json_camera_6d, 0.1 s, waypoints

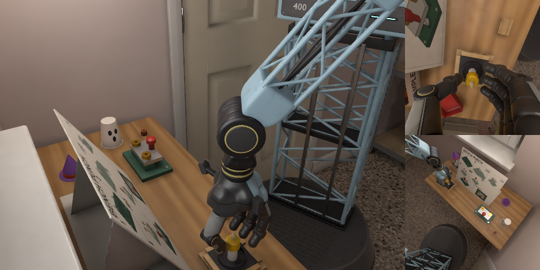R 64 218 768, 0 84 54, 78 -34 53, 42, tips 0 -33 176, 30 31 178, 0 32 178, -30 31 178. Base. Camera 1392, -1 -85 -53
{"arm": {"position": [0.064, 0.218, 0.768], "rotation": [-0.629, -0.423, 0.653, 0.778, -0.339, 0.529], "gripper": 0.042, "thumb": [0.000, -0.033, 0.176], "index": [0.030, 0.031, 0.178], "middle": [0.000, 0.032, 0.178], "ring": [-0.030, 0.031, 0.178]}, "base": [0.000, 0.000, 0.000]}

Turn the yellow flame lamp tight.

{"arm": {"position": [0.063, 0.217, 0.768], "rotation": [-0.791, -0.328, 0.516, 0.611, -0.431, 0.664], "gripper": 0.043, "thumb": [0.000, -0.033, 0.175], "index": [0.030, 0.031, 0.178], "middle": [0.000, 0.032, 0.179], "ring": [-0.030, 0.031, 0.178]}, "base": [-0.001, 0.000, 0.000]}
